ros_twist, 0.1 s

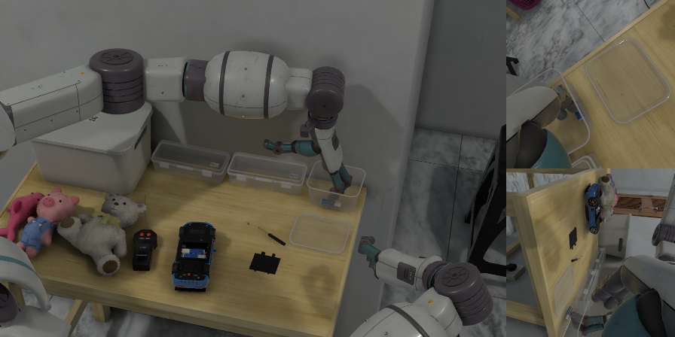R 905 -247 137, 63 59 -50, -69 73 0, 119, tips 21 -14 152, 29 128 154, 6 130 155. L 888 123 82, -41 50 -76, -57 50 65, 119, tips 21 44 130, 30 -159 131, 6 -160 131. Camera 67 -1087 1388, 38 65 -66, 86 -50 0

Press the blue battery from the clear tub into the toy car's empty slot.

right_twist: {linear: {x: 0.000, y: 0.000, z: 0.000}, angular: {x: 0.00, y: 0.00, z: 0.00}}
right_gripper: {position: 0.119}
right_thumb: {thumb_x: 0.000, thumb_y: 0.000, thumb_z: 0.000}
right_index: {index_x: 0.000, index_y: 0.000, index_z: 0.000}
right_middle: {middle_x: 0.000, middle_y: 0.000, middle_z: 0.000}
left_twist: {linear: {x: -0.001, y: -0.005, z: 0.018}, angular: {x: 0.00, y: 0.00, z: 0.00}}
left_gripper: {position: 0.119}
left_thumb: {thumb_x: 0.000, thumb_y: 0.000, thumb_z: 0.000}
left_index: {index_x: 0.000, index_y: 0.000, index_z: 0.000}
left_middle: {middle_x: 0.000, middle_y: 0.000, middle_z: 0.000}
